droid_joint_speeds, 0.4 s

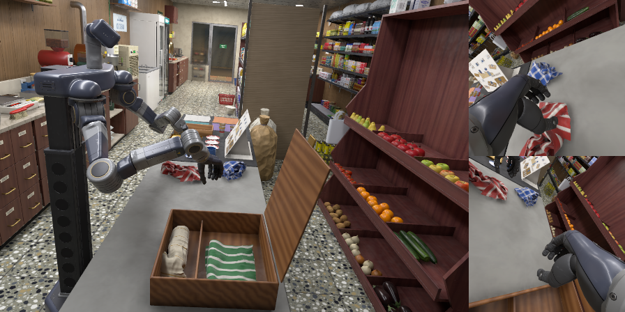R joints 55 62 -62 82 88 -77 -44, 541 -221 223, 7 12 -99, 49 86 14, 29, tips 15 25 124, 21 68 125, 4 68 125, -12 69 122, -27 71 109. L joints 49 53 -86 119 17 -106 78, 448 192 176, 3 1 -100, -87 -48 -3, 44, tips 15 -17 124, 21 -76 125, 4 -76 125, -12 -76 121, -28 -79 109. Torso joints 629. Base. Camera 584 -1406 745, 4 94 -33, 100 -2 8

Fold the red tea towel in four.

[0.00, 0.00, 0.00, 0.00, 0.00, 0.00, 0.00, 0.70, 0.000, 0.000, 0.000, 0.000, 0.000, 0.000, 0.000, 0.000, 0.000, 0.000, 0.000, 0.000, 0.000, 0.000, 0.000, -0.10, -0.10, -0.06, 0.06, -0.09, -0.32, 0.35, 0.54, 0.000, 0.000, 0.000, 0.000, 0.000, 0.000, 0.000, 0.000, 0.000, 0.000, 0.000, 0.000, 0.000, 0.000, 0.000, 0.002, 0.000, 0.000, 0.000]
